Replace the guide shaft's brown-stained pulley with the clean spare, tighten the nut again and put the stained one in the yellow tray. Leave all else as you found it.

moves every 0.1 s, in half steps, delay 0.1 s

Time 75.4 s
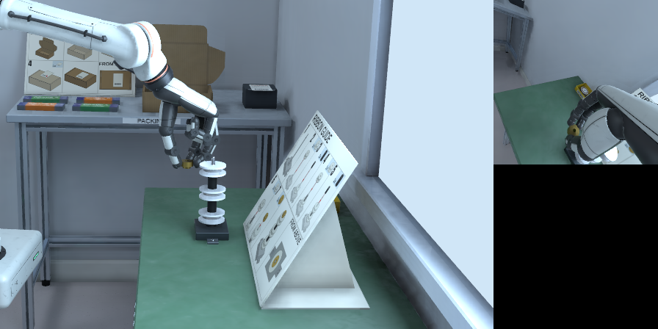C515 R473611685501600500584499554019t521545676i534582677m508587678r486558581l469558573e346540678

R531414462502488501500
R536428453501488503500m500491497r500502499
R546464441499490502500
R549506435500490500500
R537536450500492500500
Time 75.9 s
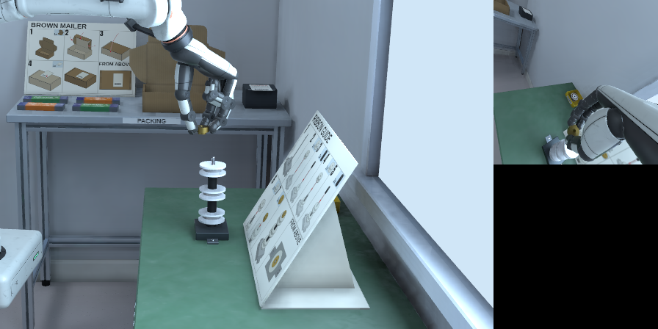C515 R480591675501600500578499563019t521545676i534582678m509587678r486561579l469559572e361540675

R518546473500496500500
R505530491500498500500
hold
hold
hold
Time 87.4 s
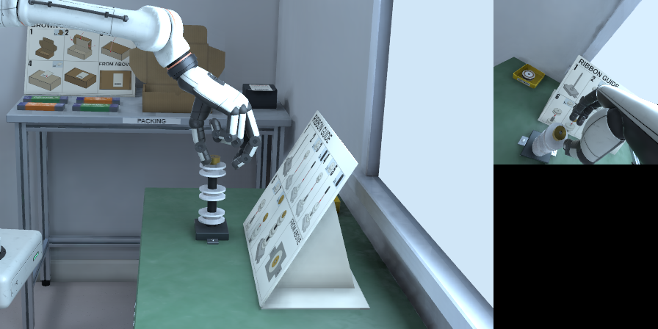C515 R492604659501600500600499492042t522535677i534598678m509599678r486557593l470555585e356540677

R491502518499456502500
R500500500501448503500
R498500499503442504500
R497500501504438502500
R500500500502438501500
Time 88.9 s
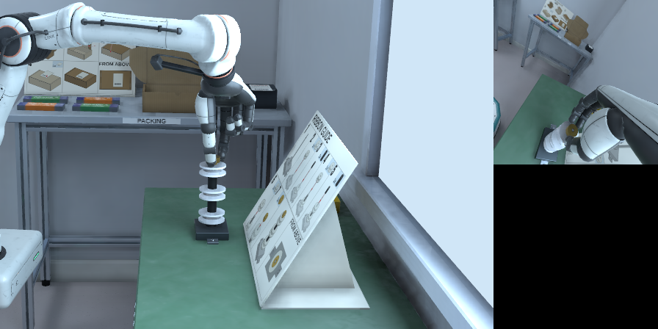C515 R488605666501600500517500599027t522542677i534591678m509589678r486557593l470555585e390550665

Ri500496500m500495500
Ri500495500m500498500
Ri500495500m500500499
R496498498498522499500t500508498i499497499m500496498l500500499
R496498498498556499500t502521494i498492497m500489496r500501497l500500497
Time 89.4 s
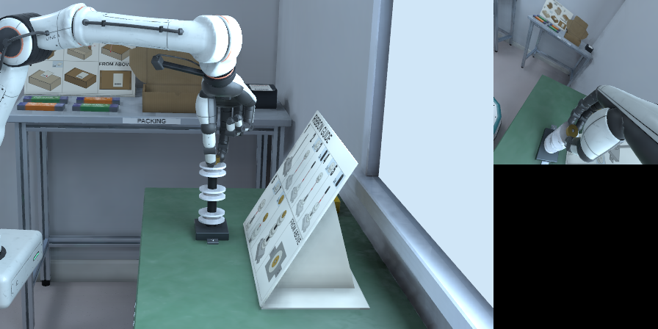C515 R488605667500600500517500599023t521541677i534585678m509585678r486557593l470555585e390550665

R496498498499578497500t503530490i497487495m499485494r500500496l501500496
R496498500499582497500t504532489i497485494m499484493r500500496l501501496
R496496500499578497500t504535488i497483494m499483492r500500496l501501496
R497496501500568496500r500500496l501501496
R496496500498540495500t504534487r500501496
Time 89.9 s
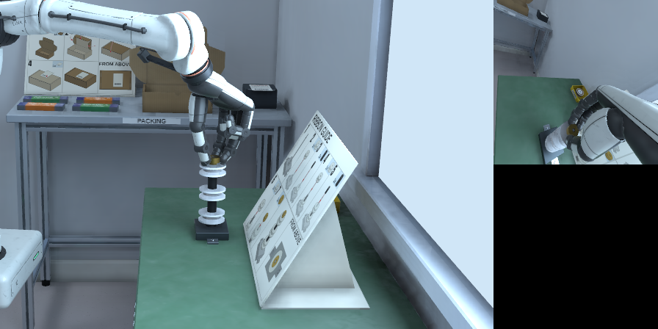C515 R488605666499600500573501569018t521544676i533585678m509583678r486557588l470556580e371542671

Rr500501496l500501497
hold
R497496501500500500500t503529490i497485494m499485493r499501496l500501497
Rt502523493i498488496m500488495l500501497
Rm500488494r499501497
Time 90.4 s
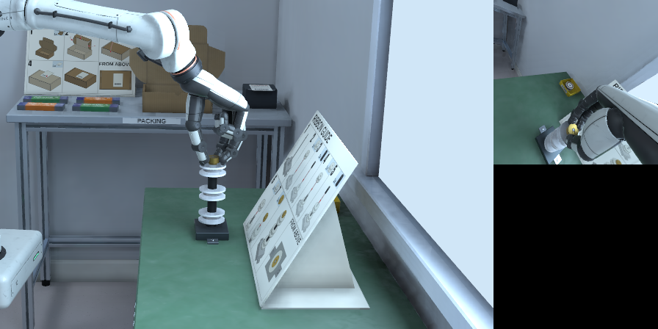C515 R488605666500600500584500555018t521545676i534585678m508583678r486558582l470558575e364541673

Rt503524492i498487495m500487494r500502498l500501499
Rt503529490i497485495m499485493
R496498503500518500500t503533487i497483493m499483491r500502499
R496496503500542500500t503534487
R496496503498556499500
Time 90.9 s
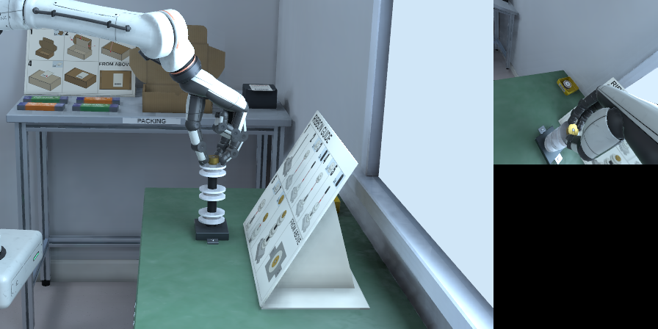C515 R488605666500600500589500546018t521545676i534585677m509583677r486560579l469559572e363540674

R496496503498558499500
R496496503498556499500i496484494
R496496503498556499500
R498496504499548497500
R499496502499524497500
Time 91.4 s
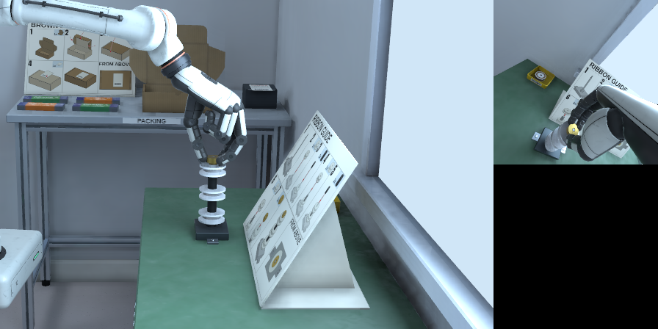C515 R487605666500600501600500494018t521545676i534585677m509584678r486561579l469559572e353540677

R499496502498506499500
hold
hold
R499496502500524500500
R498496504500546500500
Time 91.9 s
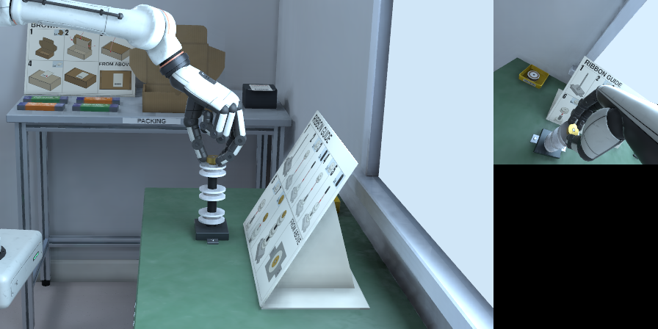C515 R487605666500600500599500486018t521545676i534585677m509583677r486561579l469559572e352540678

R498496504498554499500
R498496504497560501500
R499496502497570501500
R501494503498564499500t505532488m499481492
R501494503498538499500
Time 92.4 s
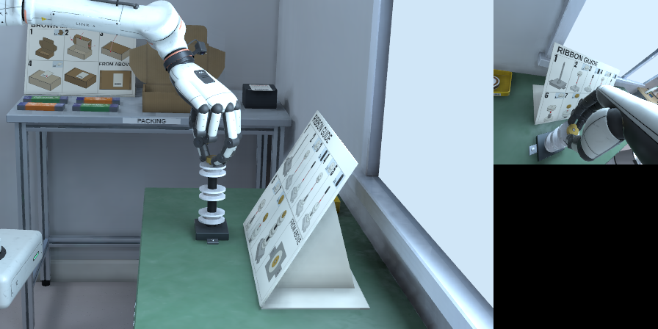C515 R487605666501600500576500434018t520546676i534585677m509584678r486561579l469559572e355540678

hold
hold
R500494500499538502500t508532488m499480490
R500494500500578500500
R499494502500590500500
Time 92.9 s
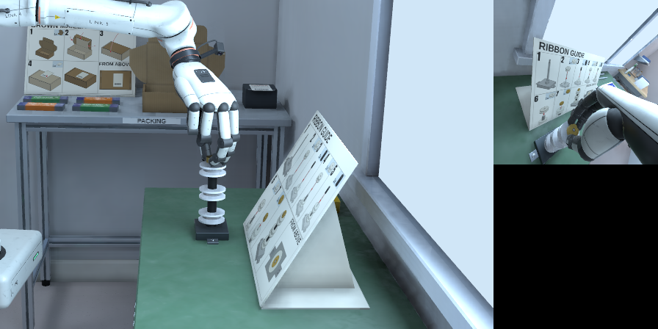C515 R487605666501600500554500416018t518546676i534585678m508585678r486561579l469559572e361540679

R499494502499586502500
R499494502499558502500t511532488
R499496502t515532488m499478489
hold
hold
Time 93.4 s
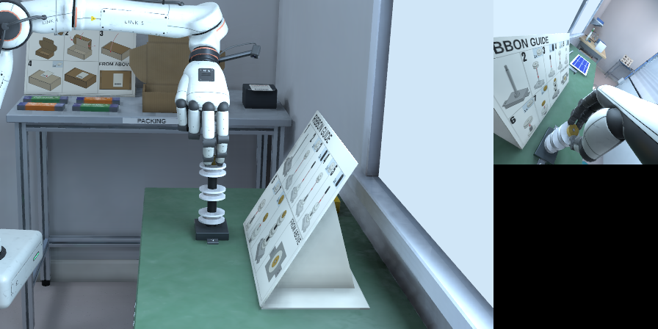C515 R487605666501600499507499400017t514546675i534584677m509586679r486561579l469559572e378544682

R500494500t514526491i497487495m499482491
R500492500t506510497i499495498m499493497
Rt499500500i500501500m500501500
Rt500499500m500501500
Rt501499500i500502500m500501500
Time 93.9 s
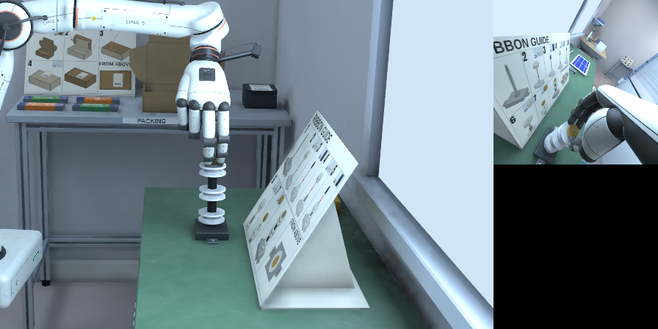C515 R488605666501600500507500400021t513544675i534585677m509588679r486561579l469559572e378544682

Rt501498500i500502500m500501500
Rt502496500i500505500m500505499r500499501l500499501
R497494501t503497500r500499502l501498503
R496472500500496500500t505493501i500509501m500508499r500498509l500499505
R489448499500488500500t505489501i500513500m500511499r500498508l501497505
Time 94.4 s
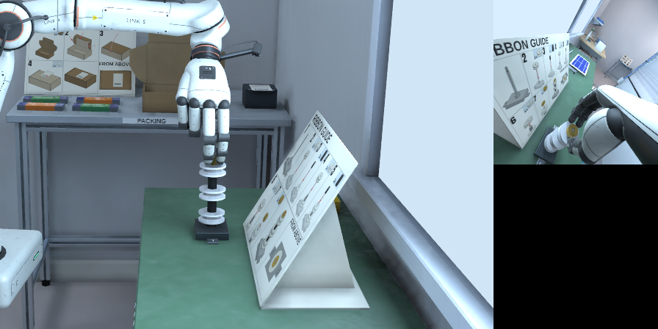C515 R488604667500600500506500400031t516540675i534591677m509594678r486559581l469558574e379544682

R475434501502478501500t504485501i500516500m500514500r500499504l501498507
R461434502502468501500t502486500i500514500m500513500r500500503
R447436502500464500500t501491500r500500503l500501504
R438444502500464500500l500500503
R442454504500468500500r500500503
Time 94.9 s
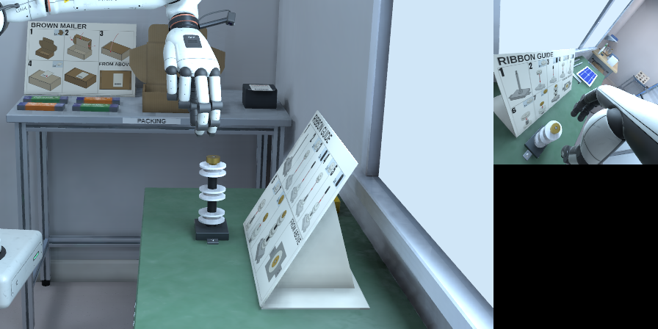C515 R480588667500600500529500404068t521522676i534611678m509611678r486558590l469556583e365541680

R452460502500472500500r500500503
R470476500500484500500
Rl501500500
hold
hold
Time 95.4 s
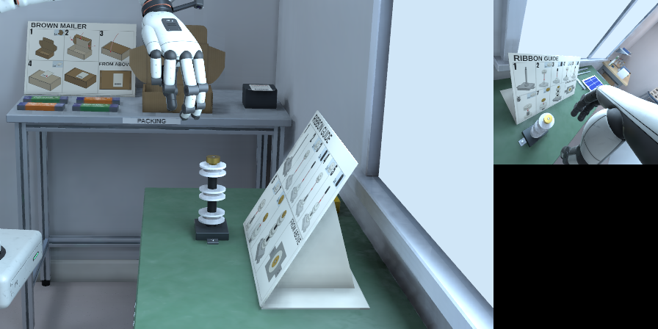C515 R470581668500600500548499412070t521521676i534611678m509612678r486558593l470555585e350540678

hold
hold
hold
hold
hold
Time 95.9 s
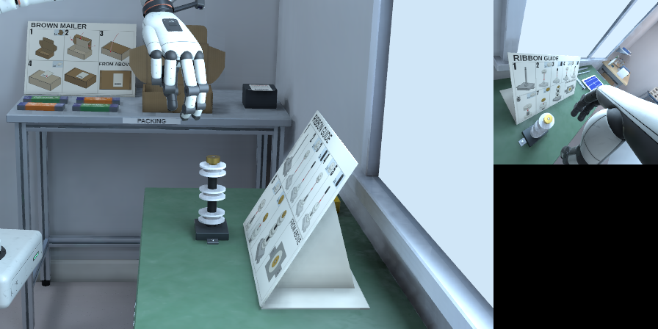C515 R470581668500600500547500412070t521521676i534611678m509612678r486558594l470556585e351540678

hold
hold
hold
hold
hold
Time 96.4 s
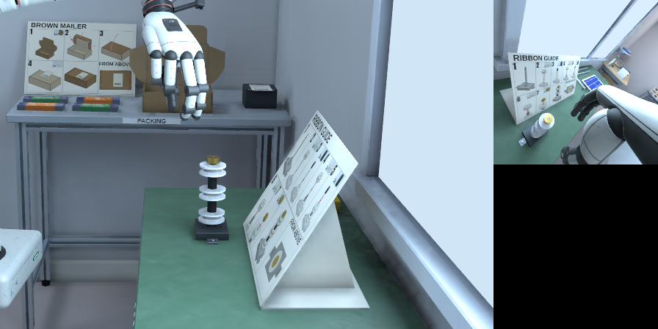C515 R470581668500600500547500412070t521521676i534611678m509612678r486558594l470556585e351540678

done
